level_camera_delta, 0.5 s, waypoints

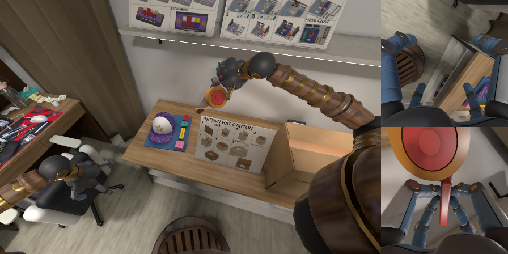R 155 428 662, -28 63 73, -38 -77 52, 22, tips 0 -21 175, 21 6 176, 5 20 176, -18 -5 175. L -467 759 254, -3 98 17, -83 -12 55, 156, tips 0 88 179, 88 0 179, 1 -88 178, -88 0 179. Base. Camera 907, 0 78 62, 100 0 0

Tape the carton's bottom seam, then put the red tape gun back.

R501499499499500500485t502524483i474476482m478472480r523522484 L500500500500500500499t500500500i500500500m500500500r500500500 B500500500
